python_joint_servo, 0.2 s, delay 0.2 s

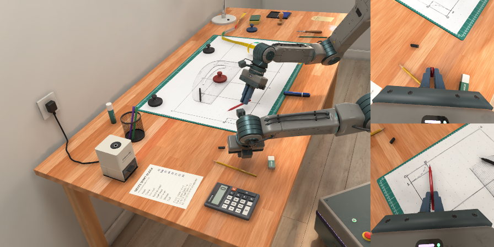R joints 4 33 107 38 -78 -5, 558 -390 49, 48 13 -87, 26 -97 0, 8. L joints 49 -20 41 17 -89 -91, 701 -97 40, -10 -49 -87, -97 26 -3, 9. Torso joints 737. Camera 1068 735 832, -17 -80 -58, -95 29 -11
right.servo_j([0.064, 0.577, 1.874, 0.658, -1.365, -0.089])
right.gripper.move(0.008)
left.servo_j([0.847, -0.343, 0.711, 0.298, -1.558, -1.584])
left.gripper.move(0.009)
torso.move(0.737)

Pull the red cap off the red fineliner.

right.servo_j([0.042, 0.544, 1.823, 0.633, -1.308, -0.130])
right.gripper.move(0.000)
left.servo_j([0.868, -0.339, 0.603, 0.304, -1.489, -1.572])
left.gripper.move(0.000)
